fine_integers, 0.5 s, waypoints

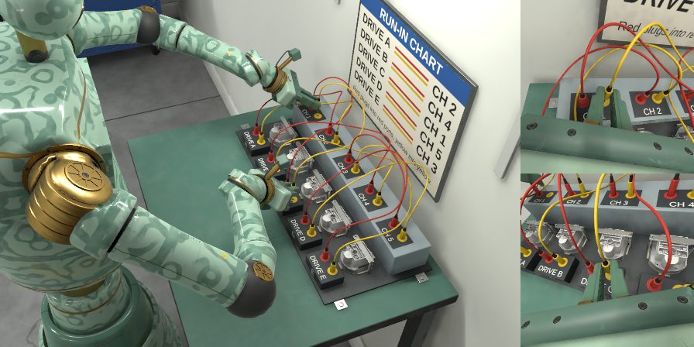R 518 -31 79, 72 35 -60, 43 -90 0, 11. L 683 200 121, 78 -20 -59, -25 -97 0, 11. Base. Camera 124 -855 1052, 25 66 -71, 94 -35 0
51769,-3060,7870,-25728,-5849,-12903,1103,68348,20049,12140,26838,-3474,13573,1103,0,0,0

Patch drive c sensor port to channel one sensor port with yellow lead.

51931,-2923,6222,-25869,-5771,-12806,11,68523,19999,10529,26866,-3463,13380,0,5,1,0
